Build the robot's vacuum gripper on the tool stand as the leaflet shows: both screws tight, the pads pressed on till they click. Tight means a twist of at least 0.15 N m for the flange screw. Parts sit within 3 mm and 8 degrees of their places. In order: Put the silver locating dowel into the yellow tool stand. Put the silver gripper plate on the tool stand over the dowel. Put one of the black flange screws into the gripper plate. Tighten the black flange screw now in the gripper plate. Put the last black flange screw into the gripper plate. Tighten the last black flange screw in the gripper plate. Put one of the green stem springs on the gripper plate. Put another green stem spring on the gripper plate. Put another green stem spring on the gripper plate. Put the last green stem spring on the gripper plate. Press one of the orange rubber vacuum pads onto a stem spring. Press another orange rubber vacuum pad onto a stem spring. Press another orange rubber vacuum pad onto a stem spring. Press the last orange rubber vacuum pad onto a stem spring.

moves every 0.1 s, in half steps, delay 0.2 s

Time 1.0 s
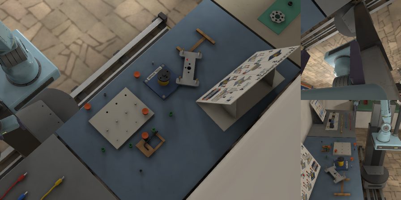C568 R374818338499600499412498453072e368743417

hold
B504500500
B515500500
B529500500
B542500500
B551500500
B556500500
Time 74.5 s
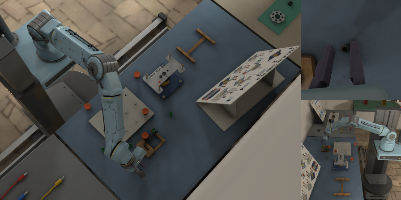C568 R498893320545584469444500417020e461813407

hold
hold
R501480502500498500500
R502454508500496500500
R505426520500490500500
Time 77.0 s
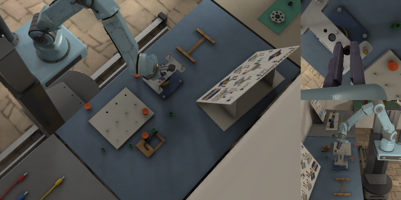C568 R524860424553584512523500403011e452765461

R515532522502496499500
R508516507
R503504501500500500500
hold
hold
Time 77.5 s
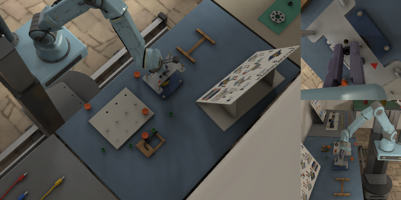C568 R528868433552584516529500404011e457769462

R508508507
R517514513
R513518511
R504516502
R500510500
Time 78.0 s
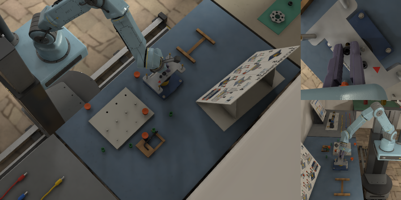C568 R530870434552584516529500404011e458770463

hold
hold
R500506500
R500512500
hold
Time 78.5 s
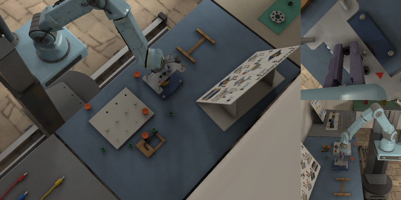C568 R530872435552584516529500404011e460771463

hold
hold
R501498497500500500510
hold
hold
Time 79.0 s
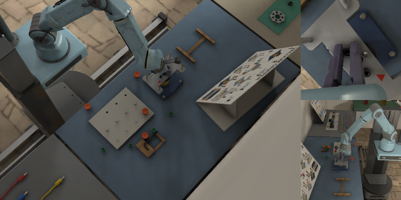C568 R530874435552584516529500404012e460772463

hold
R496494500500496500500
R489482497500490500500
R486476496497470502500
R489484501493444504500
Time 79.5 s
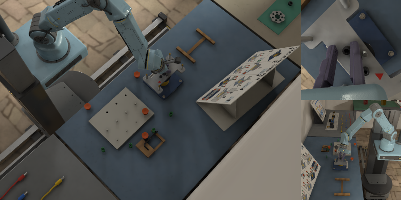C568 R530872434551584517531500405022e460772462

R493492504492426502500
R494496506492418502500
R493498504491416505500
R493498504491416505500
R495498503490418503500
